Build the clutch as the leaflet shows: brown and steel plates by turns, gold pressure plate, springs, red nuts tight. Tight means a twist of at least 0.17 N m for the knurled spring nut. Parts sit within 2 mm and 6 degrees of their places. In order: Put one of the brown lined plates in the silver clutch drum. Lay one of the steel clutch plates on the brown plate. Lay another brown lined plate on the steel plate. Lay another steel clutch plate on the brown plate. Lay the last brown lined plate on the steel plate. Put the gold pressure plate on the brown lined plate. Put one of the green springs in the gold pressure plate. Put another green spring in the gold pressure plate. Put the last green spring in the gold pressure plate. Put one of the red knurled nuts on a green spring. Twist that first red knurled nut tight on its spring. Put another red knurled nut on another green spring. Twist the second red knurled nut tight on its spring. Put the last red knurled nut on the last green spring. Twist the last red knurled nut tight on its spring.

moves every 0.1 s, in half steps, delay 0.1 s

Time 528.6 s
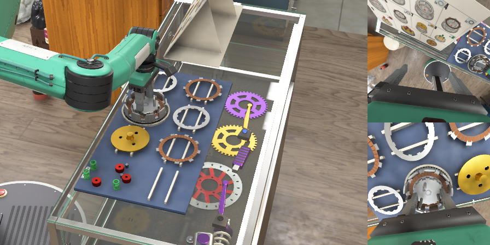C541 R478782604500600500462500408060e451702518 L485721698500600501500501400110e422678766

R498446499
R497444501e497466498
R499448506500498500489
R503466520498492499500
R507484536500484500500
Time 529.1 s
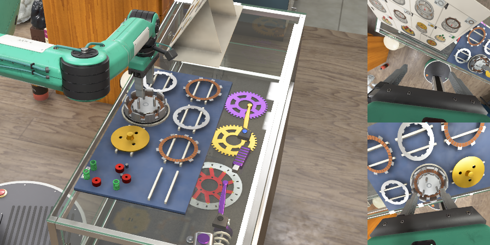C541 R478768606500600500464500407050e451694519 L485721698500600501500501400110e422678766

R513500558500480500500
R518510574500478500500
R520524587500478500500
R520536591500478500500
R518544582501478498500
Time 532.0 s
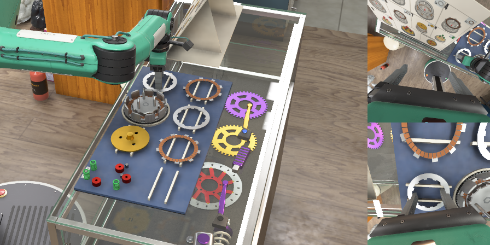C541 R487788638501600500495500400059e462708551 L485721698500600501500501400110e422678766

hold
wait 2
R498486496
R497470494
R493448480500506500500e497466480 Le504500498
R486432460500512500500
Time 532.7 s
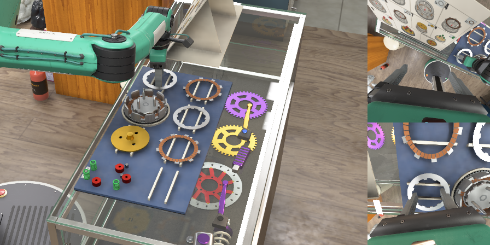C541 R487784637501600500494500400059e462707551 L485721699500600501500501400110e422678766

R477432432500512500500
R471444410501512503500
R469466397501514503500 L498498496
R469486395500514500500
R473500414500514500500
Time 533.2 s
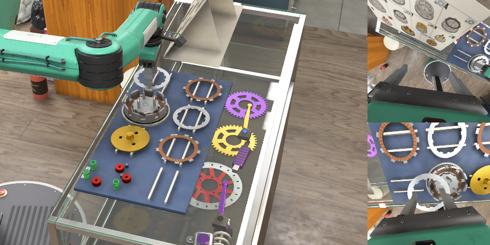C541 R480771613500600500481501402059e454697526 L485721698500600501499501400110e422678766

R478504437499514502500e476496450
R487506463499510502500
R494504483500506500500
R497502494500504500500
hold
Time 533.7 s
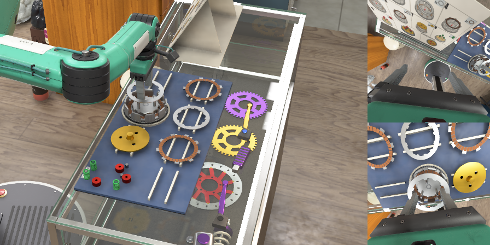C541 R478772604500600501472501404059e450696517 L485721698500600501500501400110e422678766

hold
R497506501
R497514501
R498524499500502500500
R498530499
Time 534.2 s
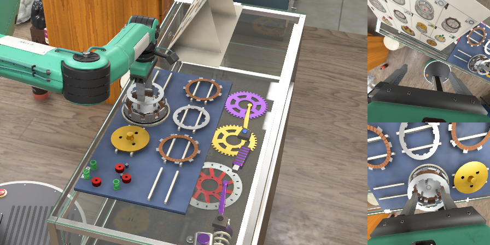C541 R478775604500600500472500404059e451698518 L485721698500600501499501400110e422678766

R497532498
R497528498
R497522498
R498516499
R498508499
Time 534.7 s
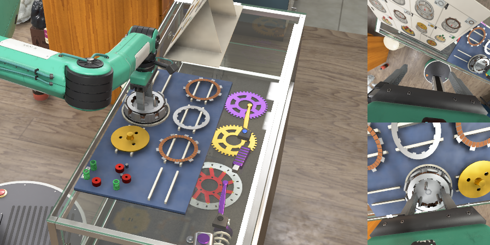C541 R478782604500600500471500404059e451702518 L485721698500600501500501400110e422678766

R498502499
hold
R498498499500500500495
hold
R497500498
hold
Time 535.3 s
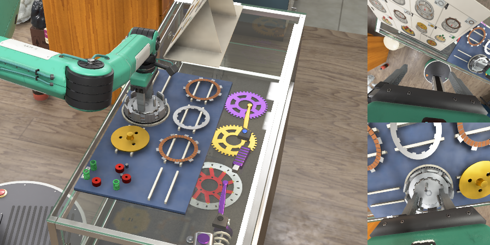C541 R478783604500600500471500404054e451702519 L485721698500600501500501400110e422678766

hold
hold
R498492496
R498482496
R498464499
R498448499
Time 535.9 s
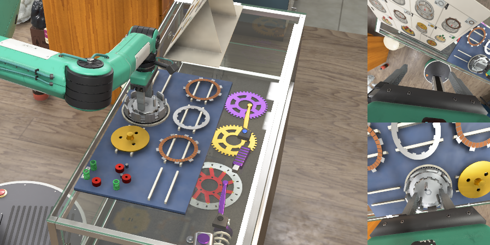C541 R478780604500600500471500404054e451701518 L485721698500600501500501400110e422678766

R500436500
R503432502e499462506
R516440509
R528454516500502500500
R544472525
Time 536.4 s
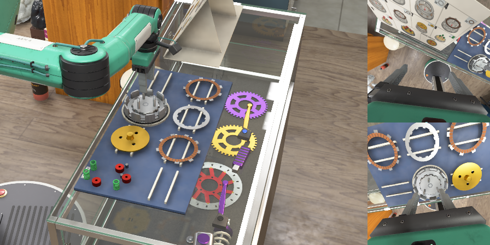C541 R480765605500600500471500404054e450693518 L485721698500600501500501400110e422678766

R557488532500504500500
R568506538
R576518541498502499500
R578530542499502497500
R577538543501502498500
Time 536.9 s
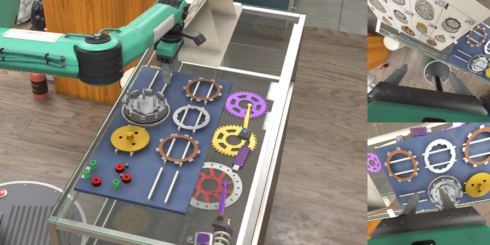C541 R500766617499600500468499405054e458696535 L485721699500600501500501400110e422678766

R575544542501502498500
R572548539501504498500
R562544533
R550534526499502497500
R532522516499502497500
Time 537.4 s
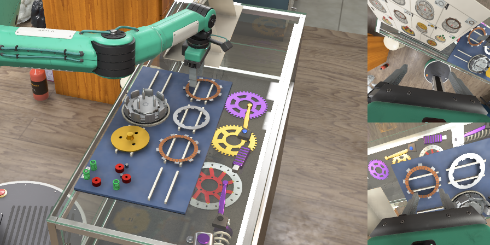C541 R518778627499600500466500406054e462705554 L485721699500600501500501400110e422678766

R517512510
hold
R501500498
hold
hold
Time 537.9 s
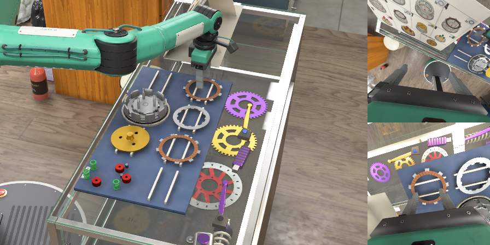C541 R521780629500600500466500406054e462707558 L485721698500600501499501400110e422678766

R497498498
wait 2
R498504496500502500500
R498510496
R497516498501502498500
R498520499501502498500
